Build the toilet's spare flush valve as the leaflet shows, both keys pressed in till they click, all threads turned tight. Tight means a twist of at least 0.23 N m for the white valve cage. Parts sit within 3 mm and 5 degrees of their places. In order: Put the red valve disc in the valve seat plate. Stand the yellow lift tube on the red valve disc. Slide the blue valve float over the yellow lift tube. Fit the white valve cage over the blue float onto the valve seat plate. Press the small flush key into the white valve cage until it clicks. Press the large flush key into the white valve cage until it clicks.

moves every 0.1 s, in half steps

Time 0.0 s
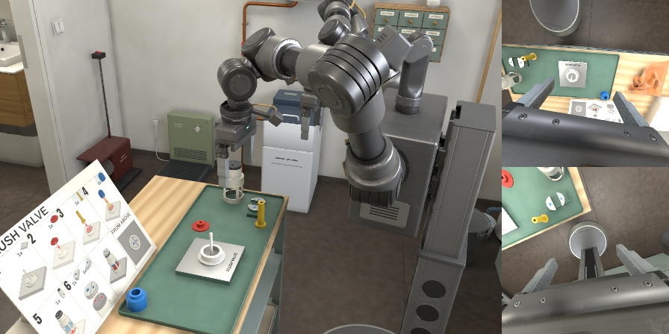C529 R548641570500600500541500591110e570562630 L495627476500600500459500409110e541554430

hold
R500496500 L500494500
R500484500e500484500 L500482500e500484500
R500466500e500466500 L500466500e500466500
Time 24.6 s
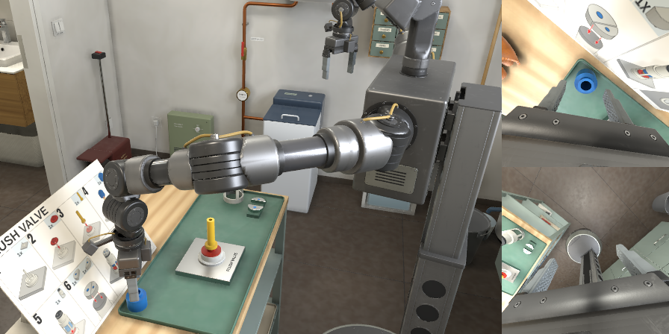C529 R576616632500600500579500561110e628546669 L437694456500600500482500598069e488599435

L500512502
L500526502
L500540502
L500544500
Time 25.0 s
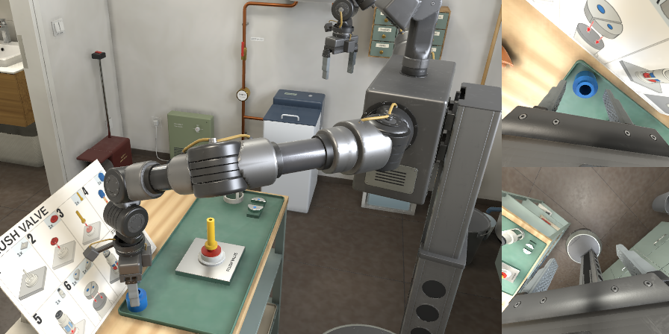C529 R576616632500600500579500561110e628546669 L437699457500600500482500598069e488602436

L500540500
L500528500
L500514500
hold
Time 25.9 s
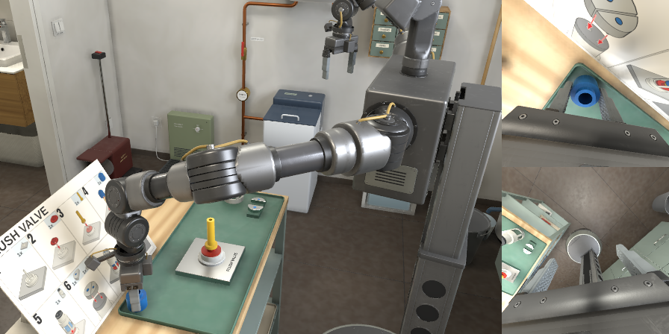C529 R576616632500600500579500561110e628546669 L436705456500600500482500598047e487606437

hold
hold
L502494500
L502476502500502500500
L506454506500504500500
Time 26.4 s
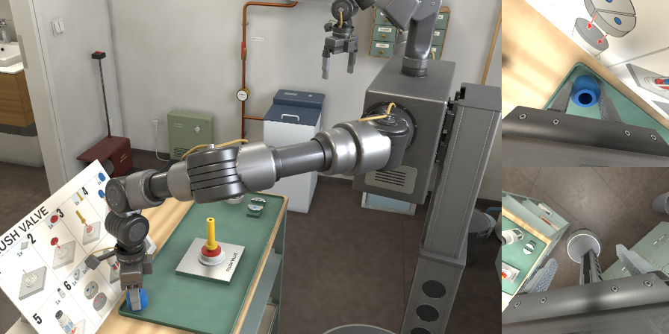C529 R576616632500600500579500561110e628546669 L437703457500600500483500599046e487605437

L523432523500508500500
L545420541500514500500
L560420560500518500500
L570426568500520500500e515452482
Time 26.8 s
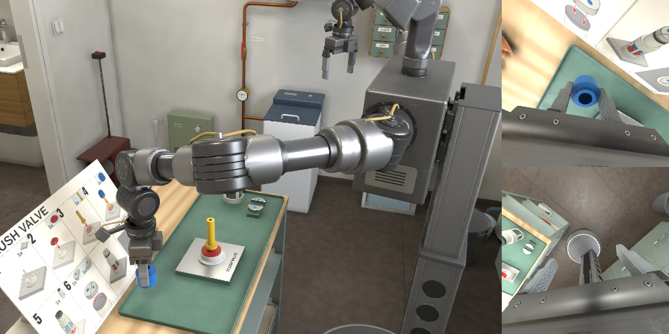C529 R576616632500600500579500561110e628546669 L444689464499600500491500600046e491596432

L574434570500518498500
L576436572500518498500
L574438572500518498500e504454510
L576436574500520498500e501444520
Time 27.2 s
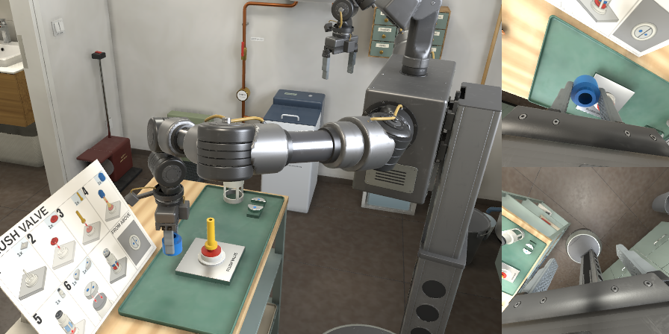C529 R576616632500600500579500561110e628545669 L458676478499600500504500600046e492588431

L576438572500520498500e499446526
L576440572500518498500e499444534
L574450572500518498500e499440542
L566464564500516498500
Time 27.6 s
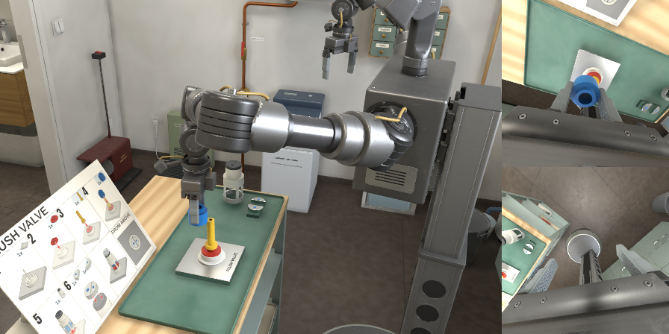C529 R576616632500600500579500561110e628545669 L473664492499600500517500599046e492576437

L543492541500512498500
L517516519
L502526502
L498520498
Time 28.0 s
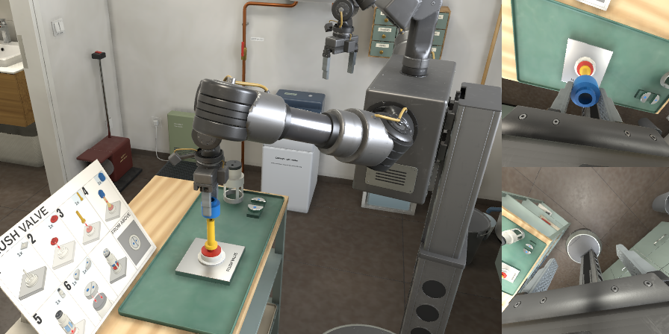C529 R576616632500600500579500561110e628545669 L478665497500600500522500598046e491575442

hold
hold
L502500502
L502500500500502500500
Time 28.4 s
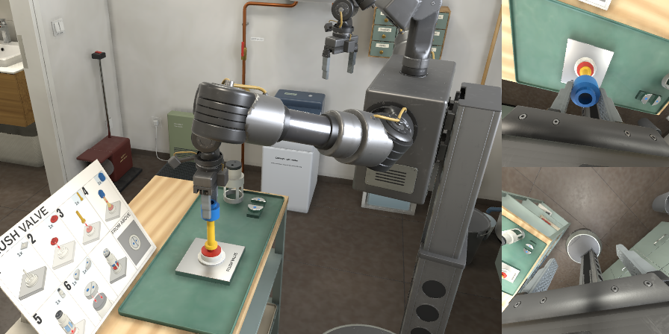C529 R576616632500600500579500561110e628545669 L478666497500600500522500598046e490576441

hold
hold
hold
L500508502
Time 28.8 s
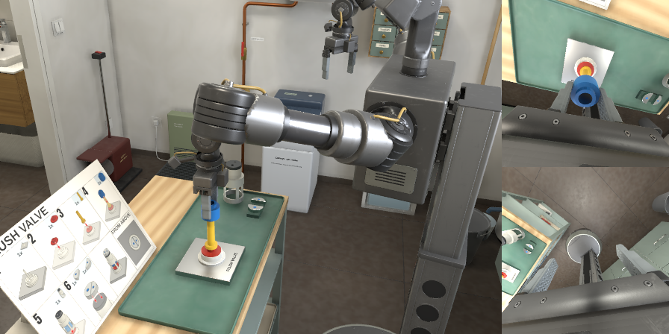C529 R576616632500600500579500561110e628545669 L478667497500600500523500597046e490576441

L500518502
L498522500
L498520500
L500520502
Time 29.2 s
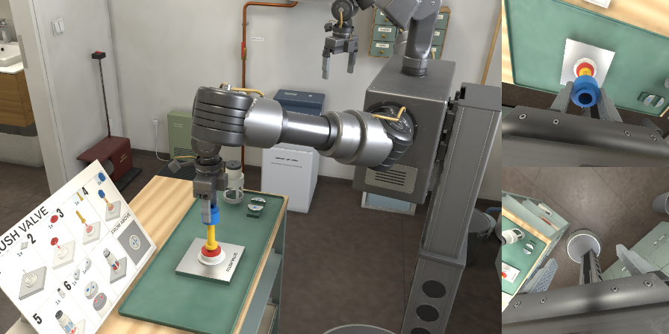C529 R576616632500600500579500561110e628545669 L478670497500600500523500597046e489578442

L504522504502500500500
L504524504
L502526502
L500526502
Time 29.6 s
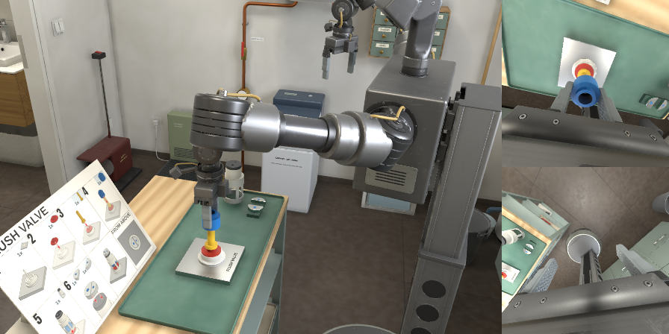C529 R576616632500600500579500561110e628545669 L478675498500600500523500597046e488582443

L500526502
L500518502
hold
hold
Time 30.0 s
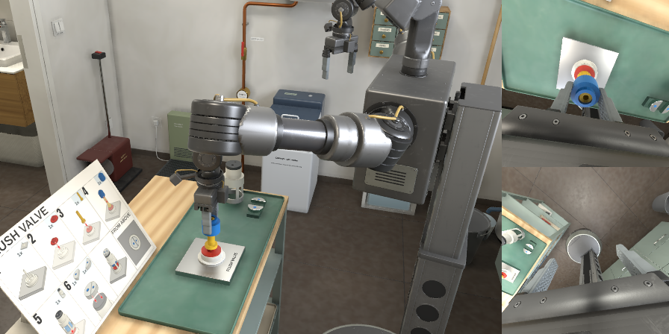C529 R576616632500600500579500561110e628545669 L478679498500600500523500597046e487584443

hold
L500514500e498504506
L498532496500500500500
L498546496
L498548498
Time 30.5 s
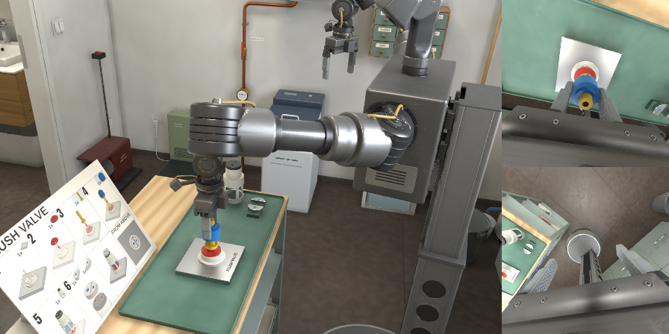C529 R576616632500600500579500561110e628545669 L478684497500600500523500597046e486586444

L500536500
L502520498500500500520
L500506500
hold
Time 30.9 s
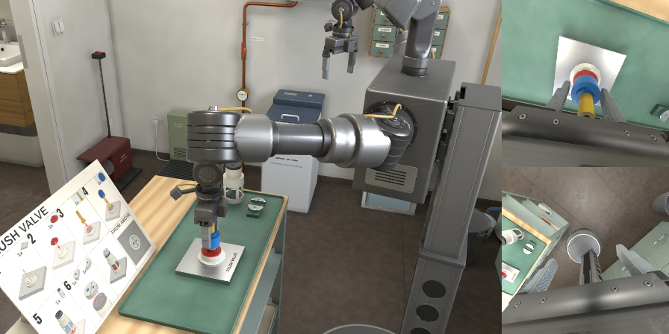C529 R576616632500600500579500561110e628545669 L478689497500600500523500597055e486590445

hold
L500496500
L500480500
L500456500
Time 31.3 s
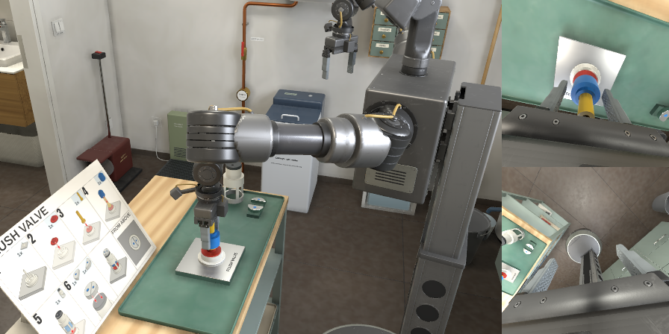C529 R576616632500600500579500561110e628545669 L478688497500600500523500597066e486589444

L500426500500506500500
L502402502500510500503e520436491
L504392512500512500500
L505400528500512500500
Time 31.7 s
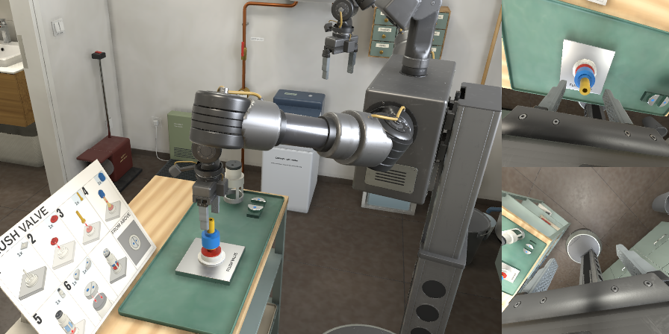C529 R576616632500600500579500561110e628545669 L478670498500600501528499596069e489578442

L508434560498512500500
L511470590498512500500
L515498610498512500500e477482609
L517510615500512500500e481490613
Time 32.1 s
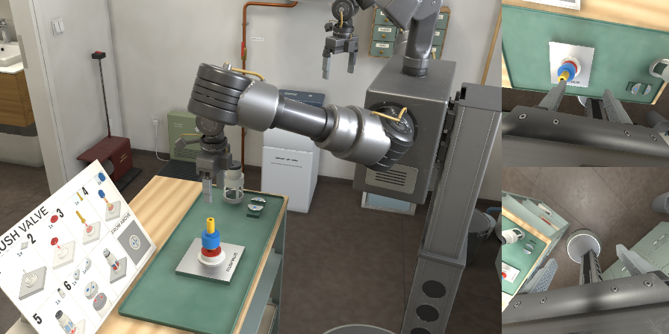C529 R576616632500600500579500561110e628545669 L480662513500600500536500593069e487571457

L519512613500512500500
L519512613502512500500
L519512611502512500500
L517512611502512500503
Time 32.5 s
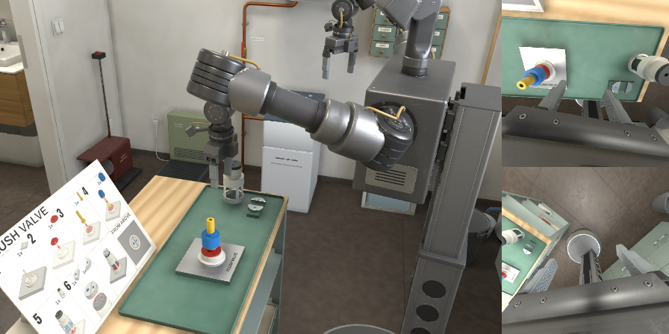C529 R576616632500600500579500561110e628545669 L483664533500600500542500591069e485572479

L517512615500512500500
L517512613500512500500e517506611
L517512613500514500500
L517512611502514500500
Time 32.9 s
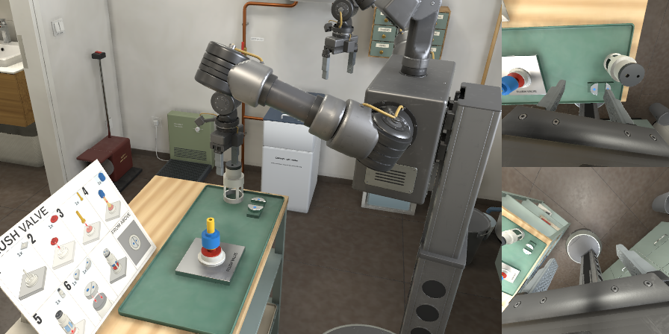C529 R576616632500600500579500561110e628545669 L487667558500600499551500586072e488574501

L517510605502512500500
L515510596502510500500
L512510572500508500500
L507512546
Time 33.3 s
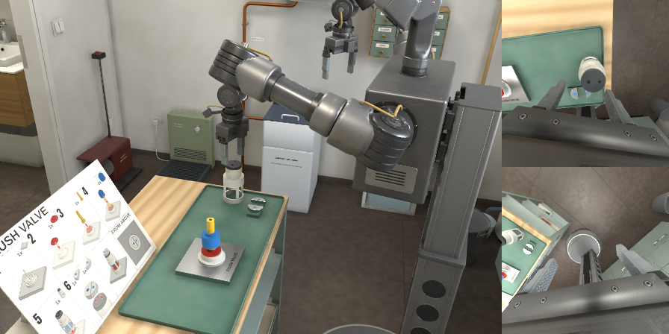C529 R576616632500600500579500561110e628545669 L490669577501600500557500582072e494577520

L501512520
L500512504
L498508498
hold
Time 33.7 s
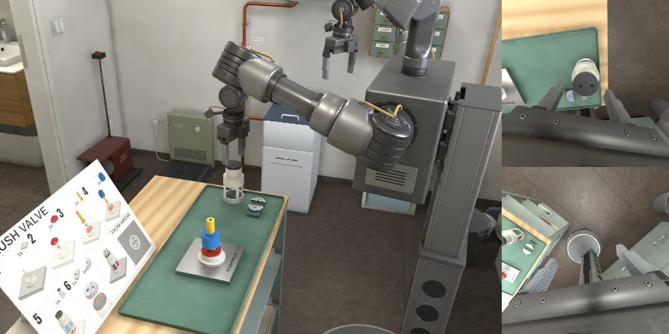C529 R576616632500600500579500561110e628545669 L490671580500600500558500582072e495579522

hold
hold
L502500500
hold
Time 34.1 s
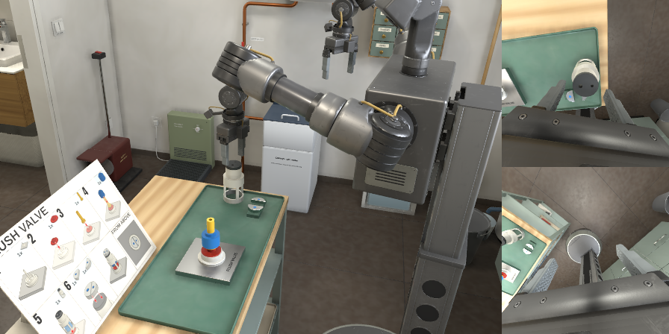C529 R576616632500600500579500561110e628545669 L490671580500600500558500582072e494579522

hold
hold
hold
L502514500
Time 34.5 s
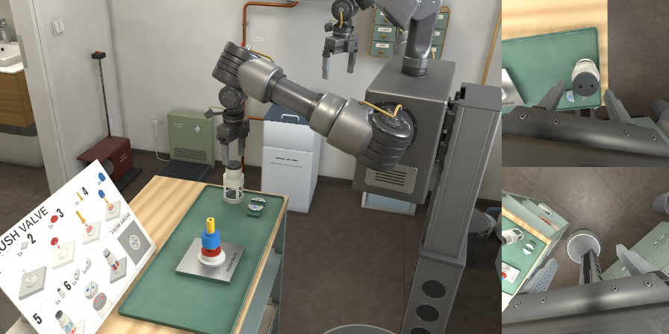C529 R576616632500600500579500561110e628545669 L490671580500600500558500582072e494579522

L500530500
L500546498
L498550500
L500546500
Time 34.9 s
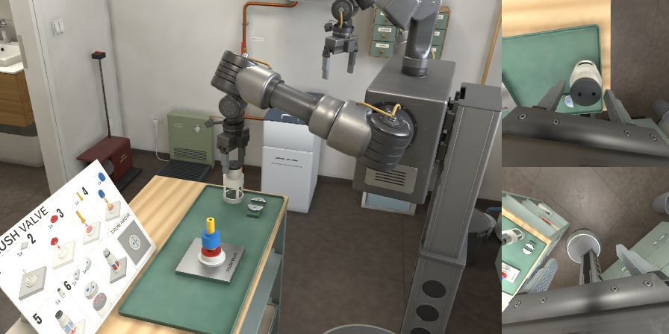C529 R576616632500600500579500561110e628545669 L490680580500600500557500582072e493584523

L500532500502500502473
L502516498
L502504498500500500500
L500500500
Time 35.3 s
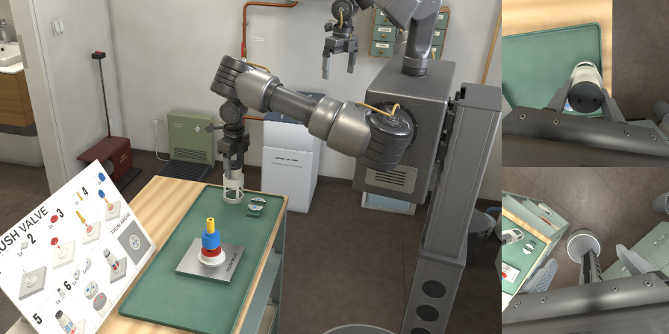C529 R576616632500600500579500561110e628545669 L490683580500600500558500582050e493587523

hold
hold
L500496500
L500480498500494500500
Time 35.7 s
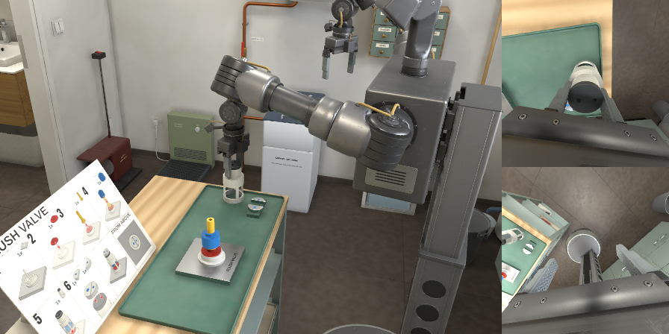C529 R576616632500600500579500561110e628545669 L490683580500600500557500582050e493587524

L498460492500484500500
L497446472500458500500e489464464
L493442450500434500500e480464443
L490446434500420500500
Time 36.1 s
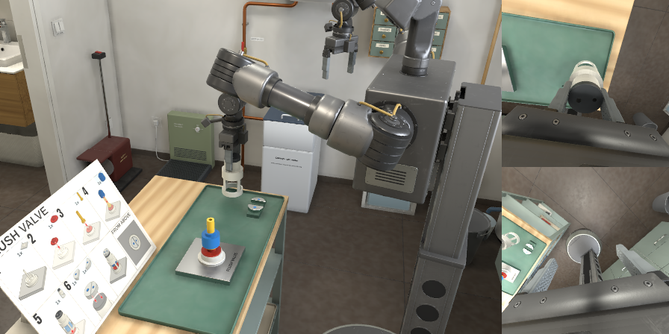C529 R576616632500600500579500561110e628545669 L489673573500600500528500596050e491582517

L488454428500418500500e478468427
L488460426500418500500e484464428
L490460426500418500500e486466426
L490462426500418498500e492462426
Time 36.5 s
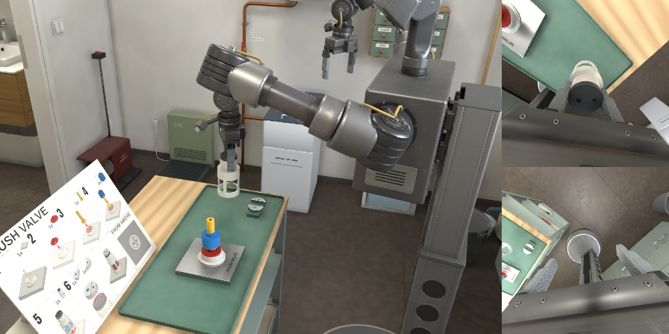C529 R576616632500600500579500561110e628546669 L487664559499600501472499596050e487575502

L490464424500418498500e494466426
L488466422498418498500e494474422
L488466422498418500500e502466426
L488466422500418500500e506466424
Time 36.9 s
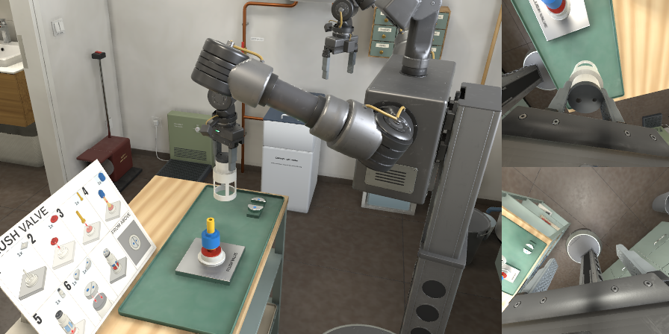C529 R576616632500600500579500561110e628545669 L485659545500600500430500571050e486569487

L490466424500418500500e506474422
L490466422500418500500e508480420
L488466422500418500500e516470424
L488466422500416498500e520472425
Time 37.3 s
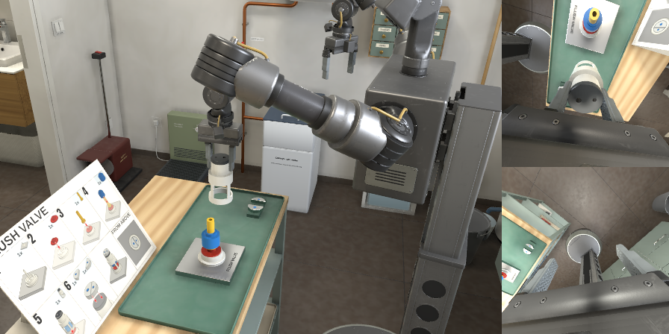C529 R576616632500600500579500561110e628545669 L483652530499600500403499523050e489563471

L488466422500416498500
L490468422498418498500e520486427
L488468422498418500500e528476429
L488470422498418500500e530480431
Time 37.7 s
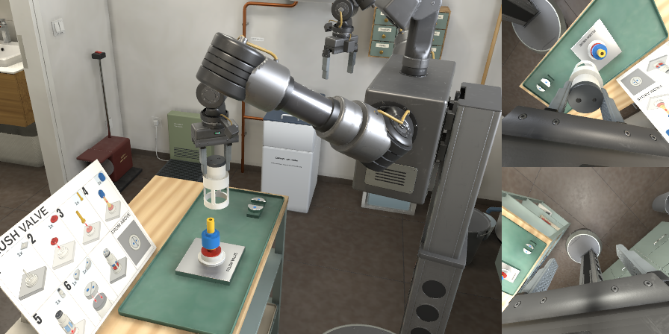C529 R576616632500600500579500561110e628545669 L480645512500600500408500460050e493559456

L488472422500418500500e528492429
L490478424500418500500e526500431
L490488430500424500500e528492443
L493504454498444500500e517496468
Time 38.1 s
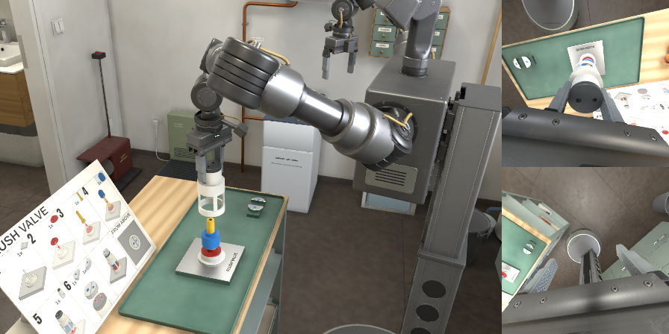C529 R576616632500600500579500561110e628545669 L479641498500600500442500419050e499558442

L497516482498466500500e502502490
L500522500e494510502
L500518504500496500500
L500510502
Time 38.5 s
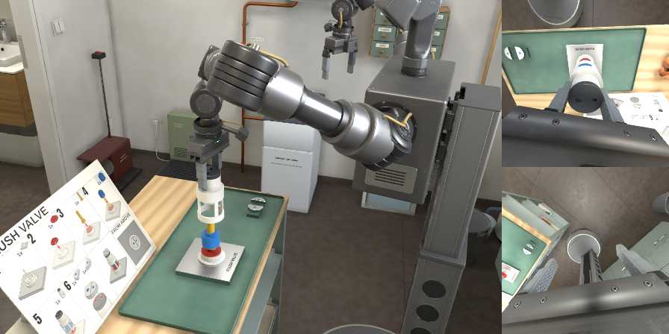C529 R576616632500600500579500561110e628546669 L478645497500600500450500413050e499559441

hold
hold
hold
hold
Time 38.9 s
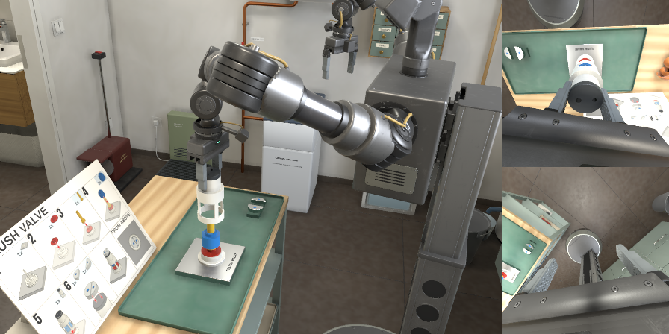C529 R576616632500600500579500561110e628546669 L478645497500600500450500413050e499560441

hold
hold
L500500500
hold
L500498502
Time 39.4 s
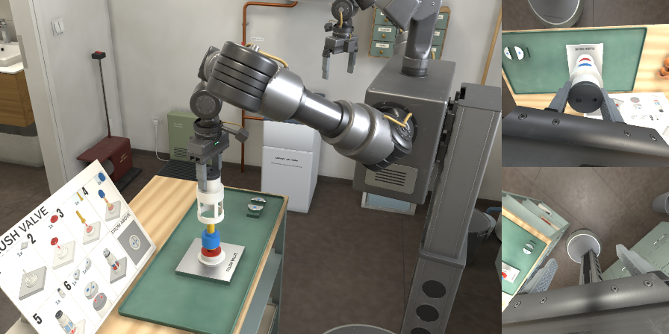C529 R576616632500600500579500561110e628546669 L478645497500600500450500413050e498560441

L500498502
hold
hold
L500526500
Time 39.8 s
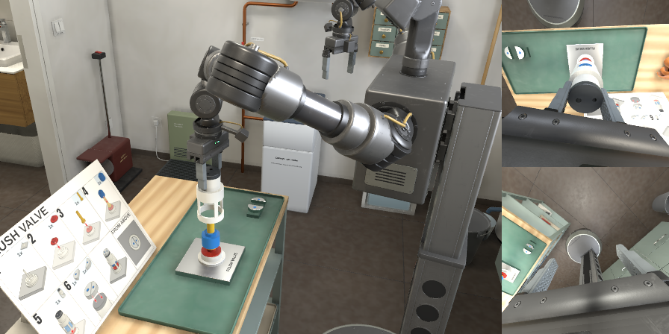C529 R576616632500600500579500561110e628546669 L478645497500600500450500413050e498559441

L498554500500498500500
L498586500
L498600500
L500598500e466572501
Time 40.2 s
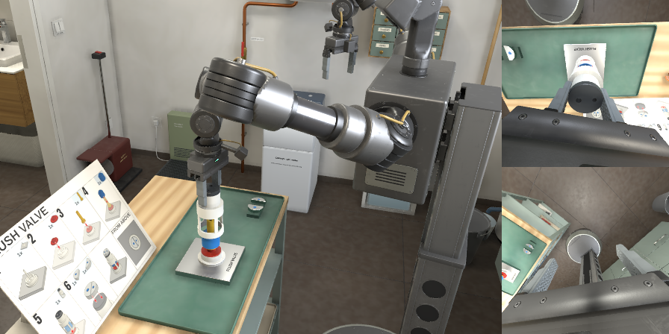C529 R576616632500600500579500561110e628546669 L478657497500600500451500413050e493568443

L502582500502500502500e474562501
L502556500
L502534500
L500516500500504500500
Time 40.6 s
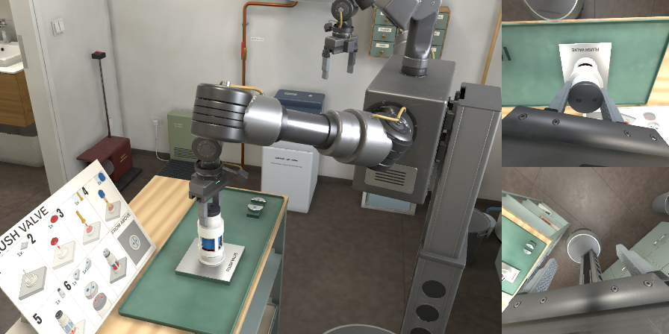C529 R576616632500600500579500561110e628545669 L478673497500600500451500413050e489577443

L500508500
L500504500500492500500
L500502500500480500500
L500500500500500500500
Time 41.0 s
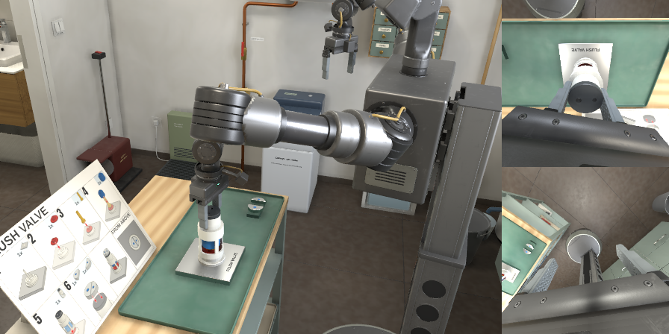C529 R576616632500600500579500561110e628545669 L478674497500600500455500411050e489578443

L500500500500528500500
L500502500500520500500
L500502500500496500500
L500500500500486500500
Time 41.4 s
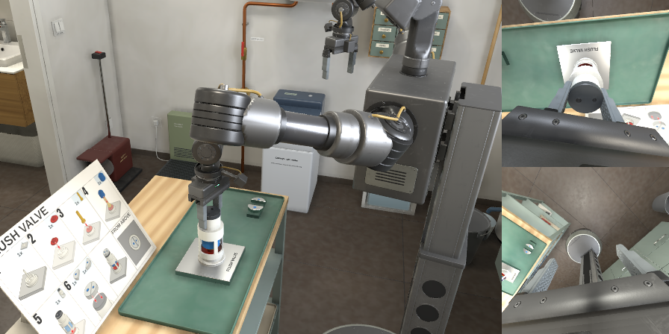C529 R576616632500600500579500561110e628545669 L478674497500600500448500415050e489579443

hold
hold
L502506500500500500506
L502512500
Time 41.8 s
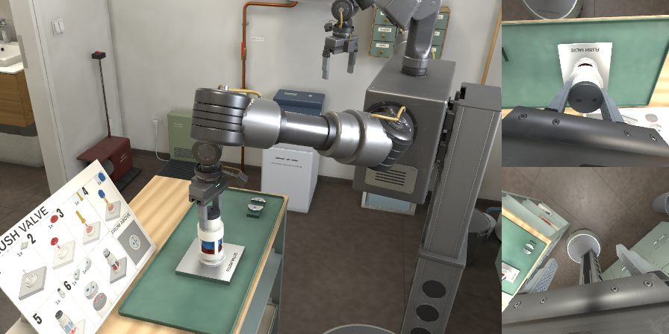C529 R576616632500600500579500561110e628545669 L478675497500600500450500413050e489579443

L500514500
L498510500500502500500
L500504500500512500500
L500504500500528500500e498514496
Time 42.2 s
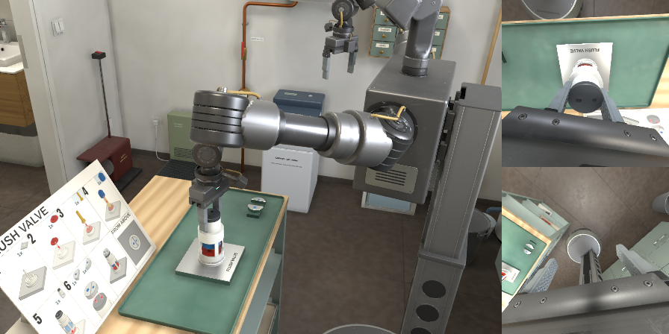C529 R576616632500600500579500561110e628545669 L478676497500600500448500414050e488580443

L500504500500554500500
L500504500500576500500
L500504500500594500500
L500504500500602500500
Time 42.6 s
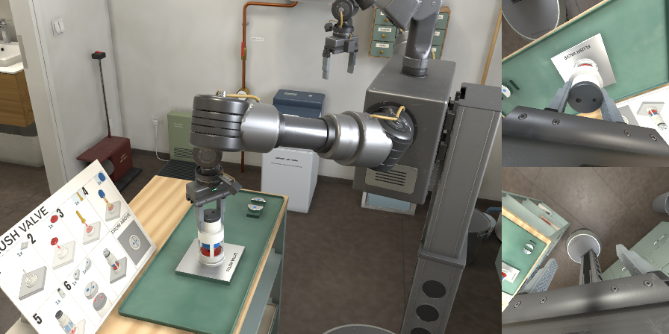C529 R576616632500600500579500561110e628546669 L478676497500600500421500439050e488582443

L500504500500606500500e500494504
L500504500500608500500
L500504500500606500500
L500504500500608500500e500494504
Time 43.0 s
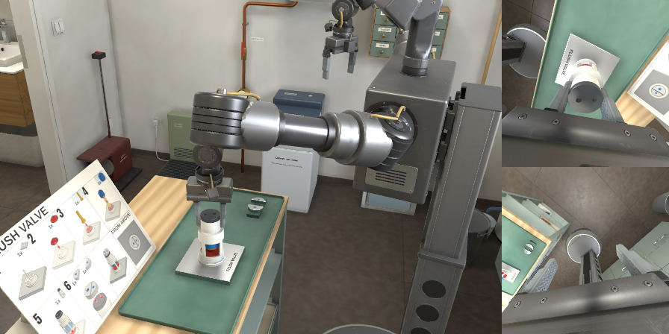C529 R576616632500600500579500561110e628545669 L478677497500600500401500515050e488581443

L500504500500606500500
L500504500500606500500
L500504500500608500500e498514496
L500504498500606500500
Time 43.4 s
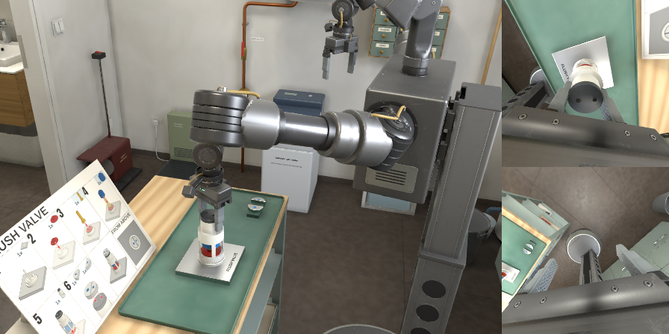C529 R576616632500600500579500561110e628545669 L478677497500600500435500576050e488581443

L500504498500608500500
L500504500500608500500
L498502500500606500500e500494504
L498502500500604500500
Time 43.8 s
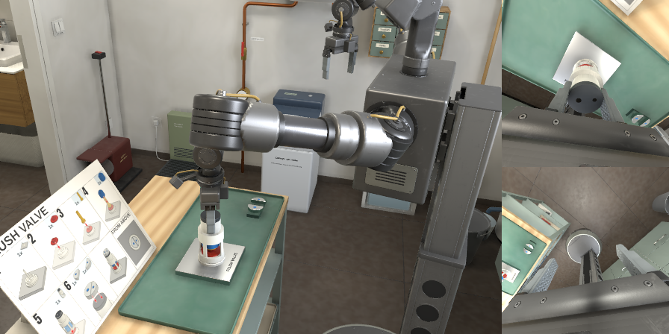C529 R576616632500600500579500561110e628545669 L479677497500600500502500600050e488581443

L498502500500590500500
L498502500500572500500
L498502500500556500500
L498502500500544500500
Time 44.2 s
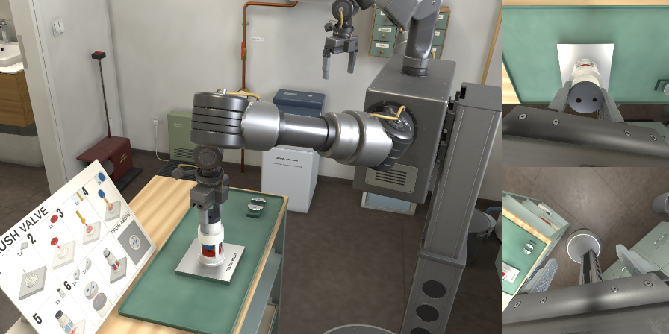C529 R576616632500600500579500561110e628545669 L478677497500600500551500586051e488581443

L500502500500528500500
L500502500500516500500
L500502498500508500506
hold
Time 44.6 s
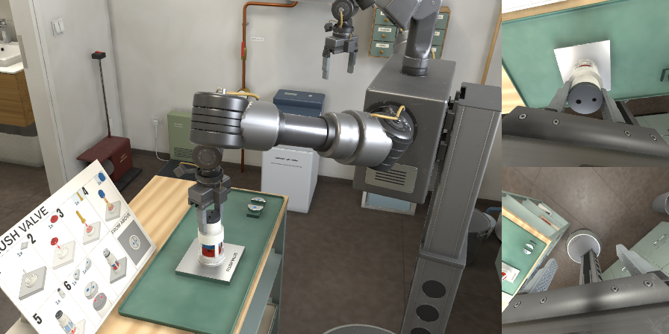C529 R576616632500600500579500561110e628545669 L478677497500600500560500580052e488581443

hold
hold
hold
L500502500500502500519
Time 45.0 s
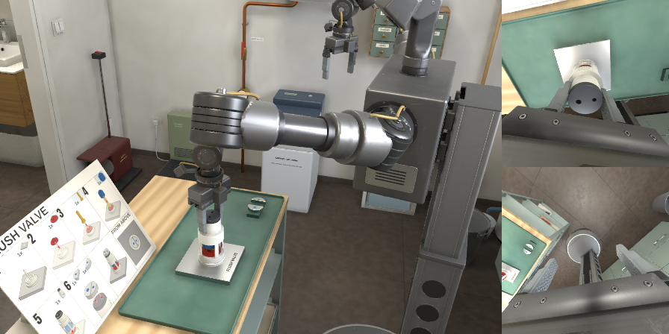C529 R576616632500600500579500561110e628545669 L478677497500600500560500580058e488581443

hold
hold
hold
L502488500e504486500
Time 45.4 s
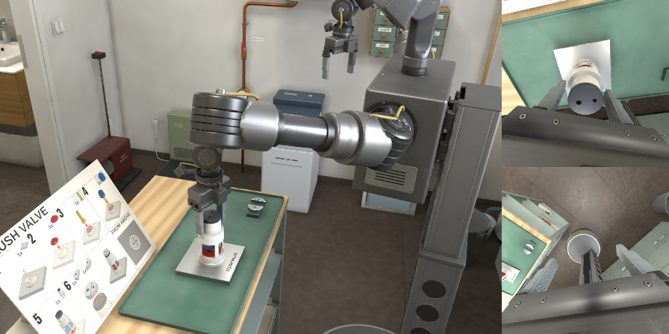C529 R576616632500600500579500561110e628545669 L478678497500600500561500579071e488581444

L502468500
L502440502500496500496
L502414504500492500500
L511420524500488500492
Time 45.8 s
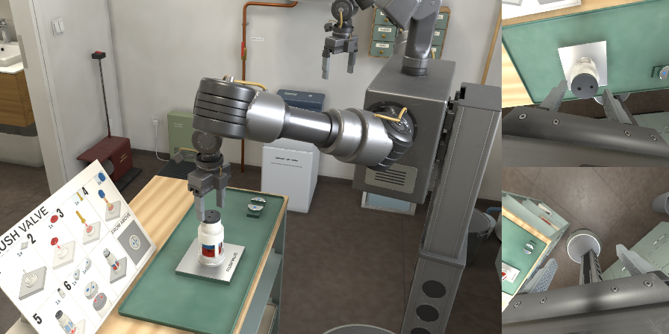C529 R576616632500600500579500561110e628545669 L478665498500600500558500581063e491574442

L526450557500488500500
L540494585500488500496e482478582
L543526597500488500500
L543542599500488500497
